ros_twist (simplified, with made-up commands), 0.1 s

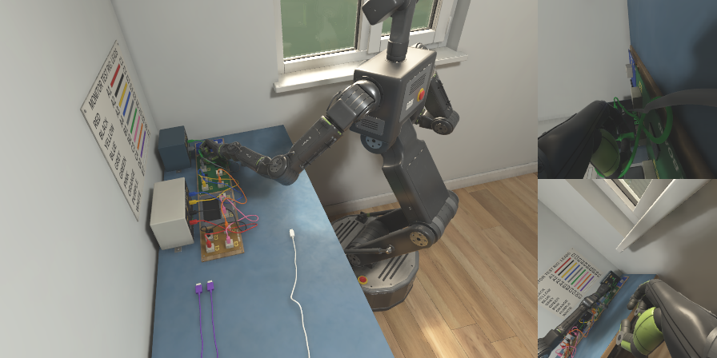R 277 -84 130, 0 100 -9, 100 0 -1, 9, tips 18 30 106, 18 64 108, 7 44 74, -10 40 66, -21 39 60. L 654 453 42, 60 64 -48, -78 59 -20, 0, tips 13 -36 106, 18 -57 110, 7 -45 62, -10 -43 56, -22 -41 51. Base. Camera -429 1079 898, 55 -53 -65, -74 -67 -9

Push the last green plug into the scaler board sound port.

right_twist: {linear: {x: 0.000, y: 0.000, z: 0.000}, angular: {x: 0.00, y: 0.00, z: 0.00}}
right_gripper: {position: 0.009}
right_thumb: {thumb_x: 0.000, thumb_y: 0.000, thumb_z: 0.000}
right_index: {index_x: 0.000, index_y: 0.000, index_z: 0.000}
right_middle: {middle_x: 0.000, middle_y: 0.000, middle_z: 0.000}
right_ring: {ring_x: 0.000, ring_y: 0.000, ring_z: 0.000}
right_little: {little_x: 0.000, little_y: 0.000, little_z: 0.000}
left_twist: {linear: {x: 0.000, y: 0.008, z: -0.013}, angular: {x: -0.28, y: -0.03, z: 0.00}}
left_gripper: {position: 0.000}
left_thumb: {thumb_x: 0.000, thumb_y: 0.000, thumb_z: 0.000}
left_index: {index_x: 0.000, index_y: 0.000, index_z: 0.000}
left_middle: {middle_x: 0.000, middle_y: 0.000, middle_z: 0.000}
left_ring: {ring_x: 0.000, ring_y: 0.000, ring_z: 0.000}
left_little: {little_x: 0.000, little_y: 0.000, little_z: 0.000}
cmd_vel: {linear: {x: 0.000, y: 0.000}, angular: {z: 0.00}}
